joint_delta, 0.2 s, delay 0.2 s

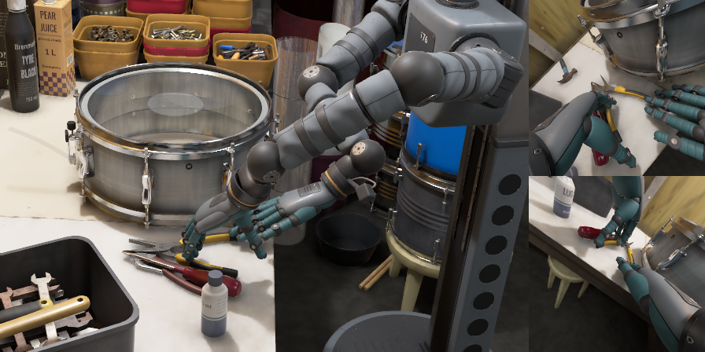R joints 60 -17 -97 78 -163 95 -72, 395 185 -12, 16 8 -98, 98 -15 15, 29, tips 56 104 75, 26 140 101, 7 154 102, -17 144 97, -40 123 85. L joints -66 143 26 75 155 -31 -36, 520 237 38, -20 -1 -98, -83 53 17, 96, tips 15 12 123, 21 -106 124, 4 -106 125, -13 -107 122, -28 -104 102. Torso joints 614. Camera 795 1445 895, -23 -84 -50, -97 23 6

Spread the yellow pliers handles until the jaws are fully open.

R497508506503510501503498t500500500i500503496m490495502r500500500l500500501 L494506498492502489504500t500500500m498498499r500503501
